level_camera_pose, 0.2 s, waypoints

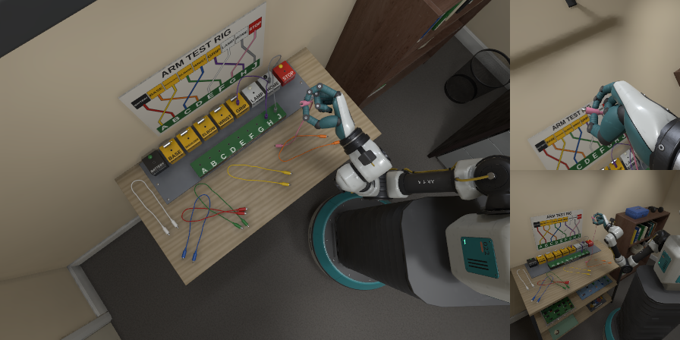R 120 638 293, -94 17 29, 20 -41 89, 1, tips 18 34 106, 22 56 108, 7 45 63, -10 43 56, -22 42 51. Base. Camera 1096, 1 98 19, 100 -1 0
R530660323406517529520459589001t500500500i500500500m500500500r500500500l500500500 B500500500

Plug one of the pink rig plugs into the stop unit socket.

R532644325405507531524455586000t501508496i498493496
